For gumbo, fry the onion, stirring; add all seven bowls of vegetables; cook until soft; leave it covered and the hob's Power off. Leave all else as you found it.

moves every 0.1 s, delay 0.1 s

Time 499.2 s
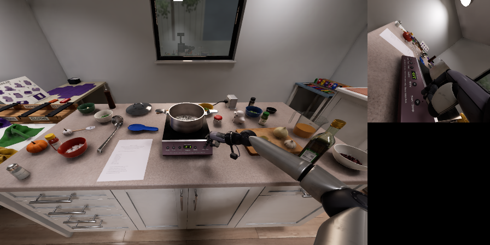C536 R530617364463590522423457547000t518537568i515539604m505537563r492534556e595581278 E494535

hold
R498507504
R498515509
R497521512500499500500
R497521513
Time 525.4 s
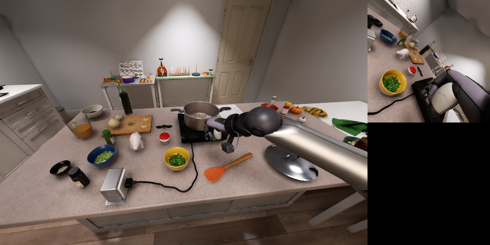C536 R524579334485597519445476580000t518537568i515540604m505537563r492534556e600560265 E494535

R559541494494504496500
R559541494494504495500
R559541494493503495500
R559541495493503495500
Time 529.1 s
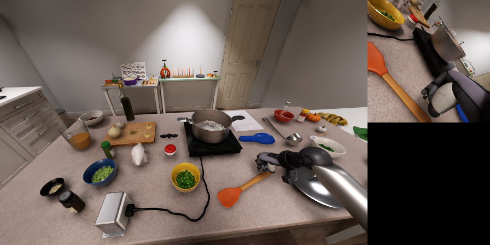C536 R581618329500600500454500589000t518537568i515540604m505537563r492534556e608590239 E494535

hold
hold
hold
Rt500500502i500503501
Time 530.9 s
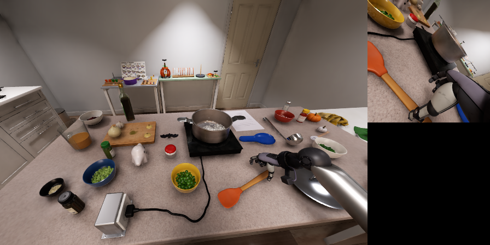C536 R581620329500600500454500589045t513498604i513575600m505537563r492534556e608590238 E494535

R498535496t500511488i500495494
R498537495t500511491i500496498
R498531496500501500500t500504496i500497500
R498523497t500503499
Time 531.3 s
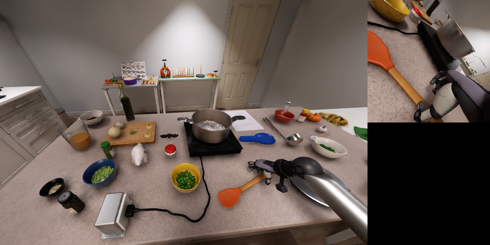C536 R581630328500600500455500589027t513512591i513567591m505537563r492534556e608591236 E494535

R498513498t500503499i500498499
Rt501507498i501494498m500500498r500500498
Rt500501500i500498500m500500499r500500499
Ri500501501m500499500r500500501
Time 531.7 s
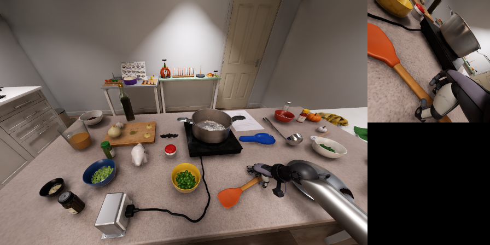C536 R581635327500600500455500589021t513516590i514562590m505537562r492534555e608592235 E494535

Rm500500501r500500501
hold
R499500500
R499502500
R499504500
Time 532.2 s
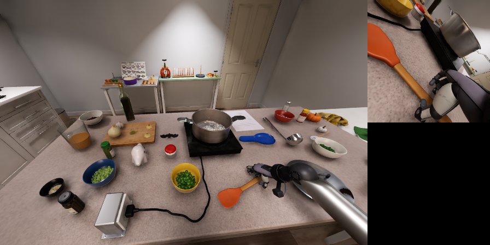C536 R581635327500600500455500590024t513514591i513565592m505537562r492534556e608592235 E494535

R499506500
R499506500
R499507500
R499507500
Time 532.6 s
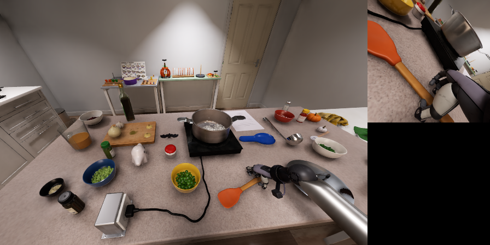C536 R581637327500600500455500590024t513514591i513565592m505537562r492534556e608592235 E494535

R499507500
R499506500
R499506500
R499506500
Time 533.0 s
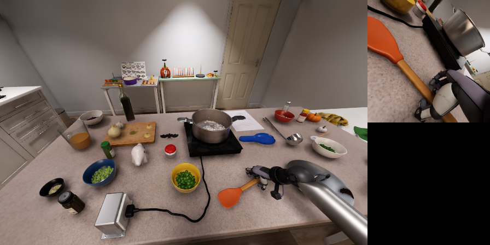C536 R581639327500600500455500589024t513514591i513565592m505537562r492534556e608592235 E494535

R499507500
R499499500
hold
hold
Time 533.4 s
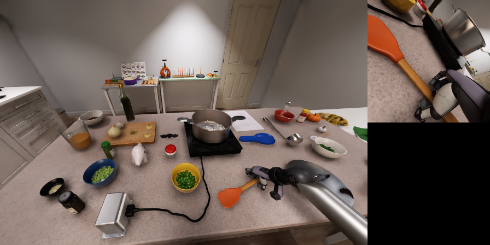C536 R581640327500600501455499590024t513514590i513564591m505537562r492534556e608592235 E494535

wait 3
R499500500t500501500i499499500
Rt501505500i500495500
hold
Ri501495500
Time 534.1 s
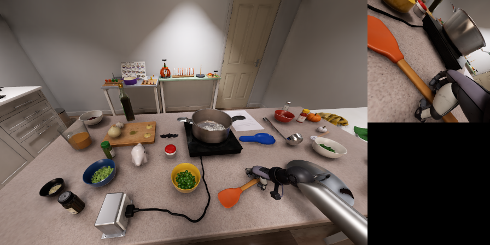C536 R581639327500600500455500590023t513514591i513564592m505537562r492534556e608592235 E494535

Ri500495500
Ri501495500
Rt500502500i500495500
Rt500503500i500495500
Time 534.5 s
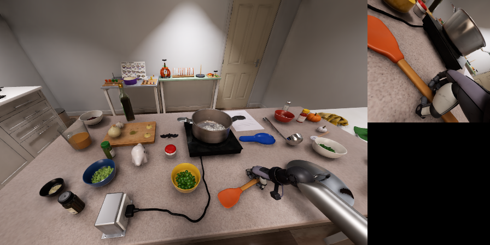C536 R581639327500600500455500590015t514519591i514557591m505537562r492534556e608592235 E494535

Rt500504500i500495500
Rt501504500i501495500
Rt500500499i500499500
Rt501510496i502490495m500500498r500500499
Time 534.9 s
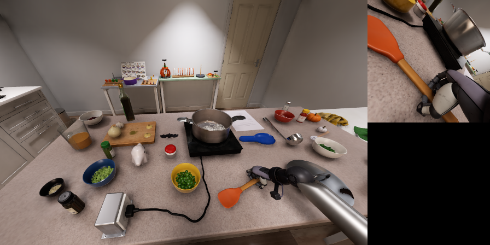C536 R581639327500600500455500590010t514522591i515553592m505537562r492534556e608592235 E494535

Rt502519490i504483488m500500497r500500497
R499500500t503525487i505478484
R499500500t503523487i505479485m500500497
Rt503524487i505478484r500500498
R499501500m500500497r500500498
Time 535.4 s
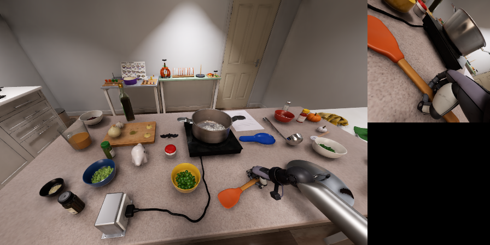C536 R581640327500600500455500590007t514525590i515552591m505537559r492534553e608592235 E494535

Rt503523487i505477484r500500498
hold
Rm500500498r500500498
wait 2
R499494500m500500498r500501498
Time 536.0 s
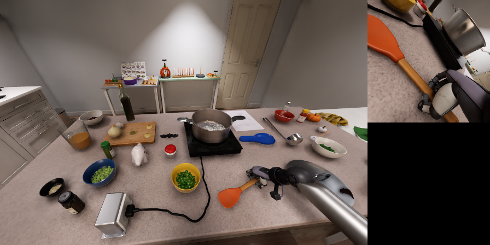C536 R581640327500600500455500590006t514525590i515552591m505537556r492534550e608592235 E494535

R499487500500500499500
R498475503501499498500
R495464506503498497500m500501499r500501499
R489452515508495494500
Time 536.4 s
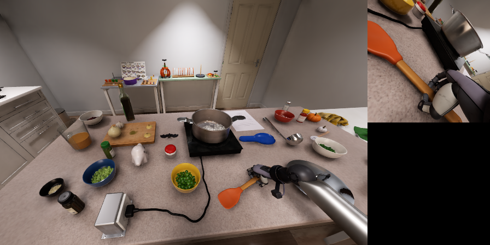C536 R581637327500600500455500589006t514525590i515552591m505537553r492535548e608592235 E494535

R484444524512492491500
R480439531516490488500
R478436533517488487500
R477436534518488486500
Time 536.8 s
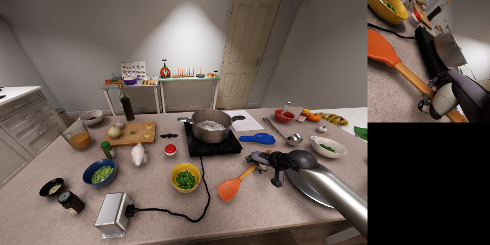C536 R577619335509599513448494585007t514525590i515552591m505538553r492536547e608588239 E494535

R477435534518488486500
R477436535518488486500
R477436535518488486500
R478437536518488486500
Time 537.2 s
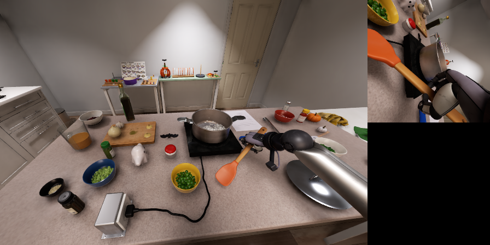C536 R571602345519593531437488577007t514525590i515552591m505538553r492536547e608580249 E494535

R478438536519488486500
R478439537519488486500
R479440538519488486500
R479441540519487486500
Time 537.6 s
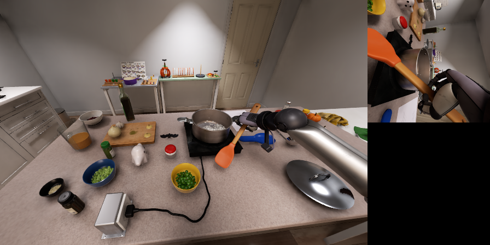C536 R564580358528580554424484563007t514525590i515552591m505538553r492536547e605570258 E494535

R479442541519487485500
R479443542519487485500
R479444542519488485500
R479447543519488486500
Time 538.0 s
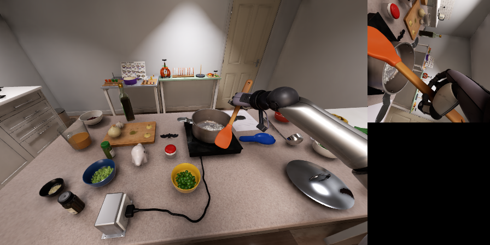C536 R558562372530563572414485549007t514525590i515552591m505538553r492536547e599560267 E494535

R477452545519488486500
R474461549519488486500
R471470552519488485500e464495540
R468481555519488486500
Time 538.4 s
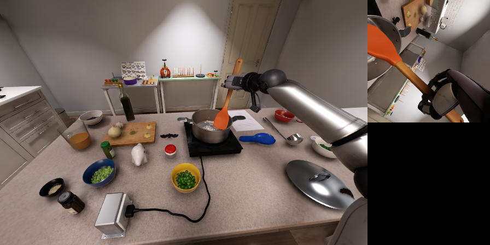C536 R551547387528542586407490535007t514525590i515552591m505538553r492536547e590552276 E494535

R467489554518488486500
R472495546515490489500
R479497534511493492500
R487498519507496495500
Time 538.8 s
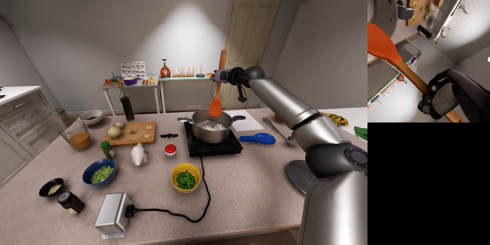C536 R542542403521523595402498522007t514525590i515552591m505538553r492536547e578553289 E494535

R494498508
hold
R499499500
hold
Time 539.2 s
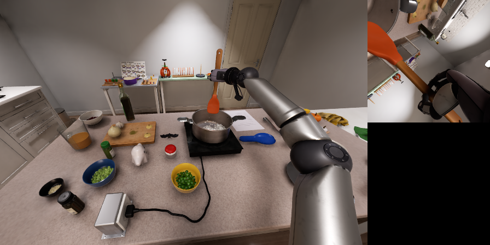C536 R540542407519518596402501519007t514525590i515552591m505538553r492536547e573555293 E494535

hold
R501503500500507500500
R504507501500515500500
R505515500500520500500e499477489
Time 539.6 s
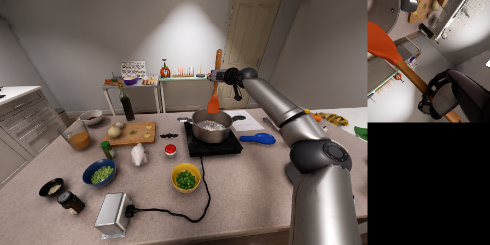C536 R540542407520518596402501521007t514525590i515552591m505538553r492536547e572555293 E494535

R505523498500522500500e499479490
R505533496500522500500e501490495
R505539496501523500500
R505542496501524500500
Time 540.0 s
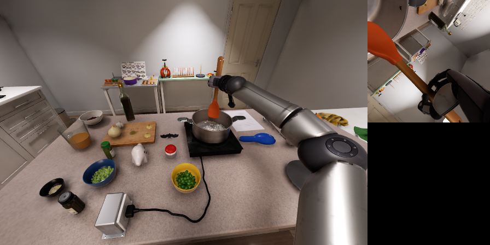C536 R543551407544519588410502544007t514525590i515552591m505538553r492536547e572549291 E494535

R505543496502523500500
R502539496502518501500
R501535496
R502528497
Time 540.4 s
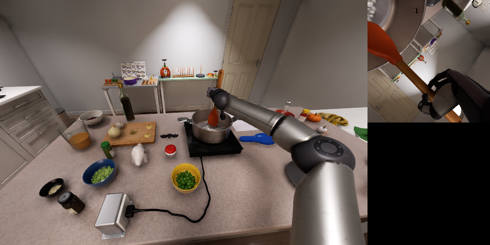C536 R545565406562518576423501563007t514525590i515552591m505538553r492536547e572553293 E494535

R504520497
R505512499
R505506501
R505502504
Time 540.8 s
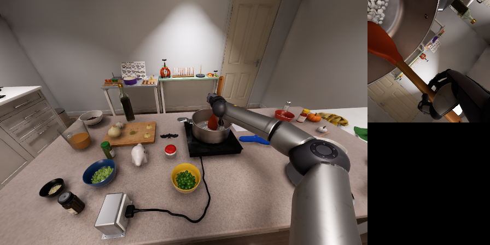C536 R546571406564518574424500565007t514525590i515552591m505538553r492536547e573556294 E494535

R504499507
R502499510
R499498512
R494499513
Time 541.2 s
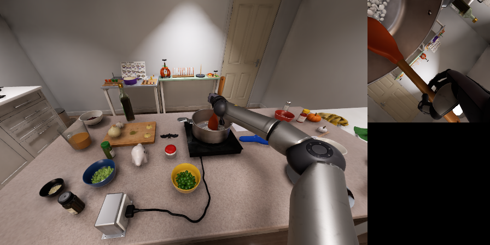C536 R548572408564518574424500565007t514525590i515552591m505538553r492536547e572557294 E494535

R489499513
R483499509
R479499504
R477498497
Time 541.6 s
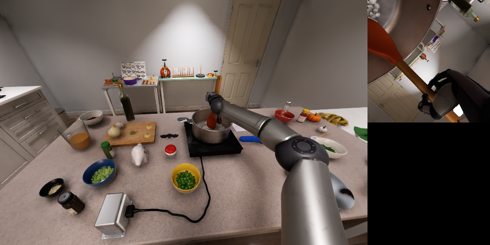C536 R545572412564518574424501565007t514525590i515552591m505538553r492536547e567558297 E494535

R475498490e496500501
R476498482
R478499476
R483498471
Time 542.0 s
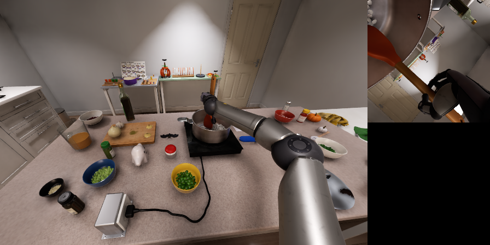C536 R538572409564518574424501565007t514525590i515552591m505538553r492536547e565557298 E494535

R489498467
R496498465
R504499465
R513499468
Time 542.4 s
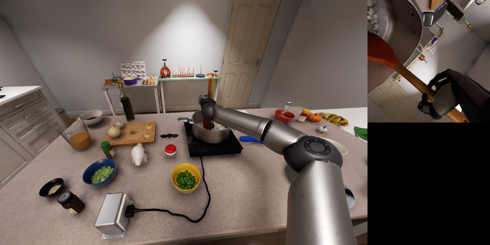C536 R535571400564518575424500565007t514525590i515552591m505538553r492536547e570555295 E494535

R521499472
R529499479
R535499487e528508481
R540499498
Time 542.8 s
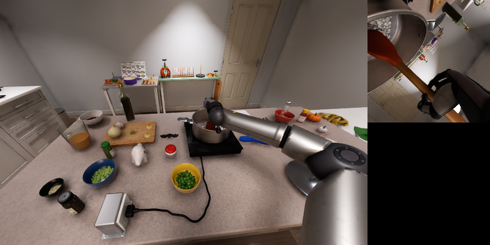C536 R542571392564518575424500565007t515525590i515552591m505538553r492536547e579555289 E494535

R542498508
R540498519
R536498529
R528499537
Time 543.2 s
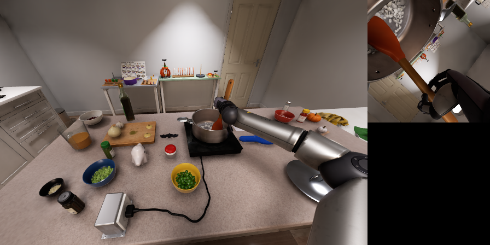C536 R554571395564518574424500565007t515525590i515552591m505538553r492536547e584557285 E494535

R520499543
R509499545
R498499545
R486498541
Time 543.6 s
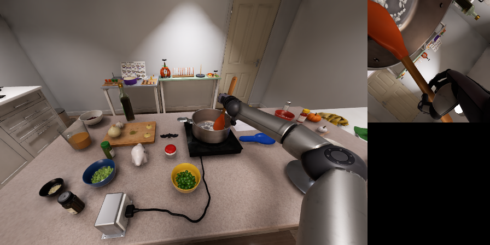C536 R561572407564519574424501565007t515525590i515552591m505538553r492536547e578557290 E494535

R476498537
R468498528t504523487i506477482r500501500
R461498519
R456498508
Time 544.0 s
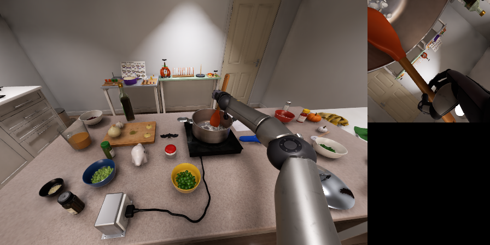C536 R554572420564519574424501565007t515525590i515552591m505538553r492536547e563559299 E494535

R453498498
R453498486e493496501
R454498476
R461498467501500500500
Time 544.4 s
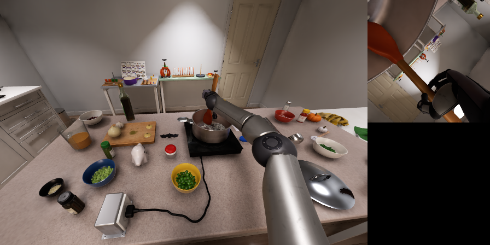C536 R540572419564518574424501565007t516525590i515552591m505538553r492537547e555559302 E494535

R467498460
R476498455
R485498451
R498498452
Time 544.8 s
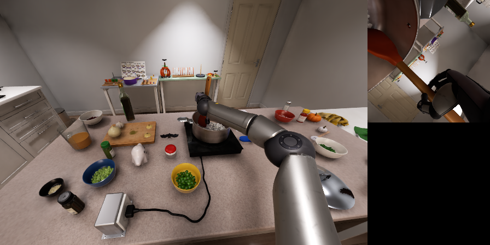C536 R531572409564518575424500565007t516525590i515552591m505538553r492537547e560555299 E494535

R509499454e537494479
R520499462
R528499470
R535499481
